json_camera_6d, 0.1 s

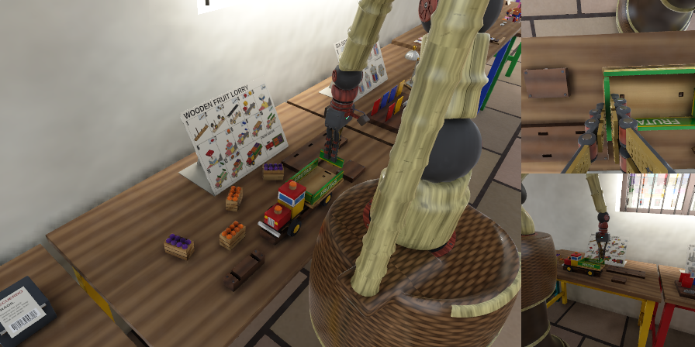R 238 -64 1253, -4 78 62, -64 46 -62, 6. Base. Camera 871, 4 -78 -62
{"arm": {"position": [0.238, -0.064, 1.253], "rotation": [0.768, 0.423, -0.482, -0.640, 0.460, -0.616], "gripper": 0.006}, "base": [0.000, 0.000, 0.000]}

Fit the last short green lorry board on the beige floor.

{"arm": {"position": [0.238, -0.064, 1.255], "rotation": [0.768, 0.422, -0.482, -0.639, 0.461, -0.616], "gripper": 0.000}, "base": [0.000, 0.000, 0.000]}
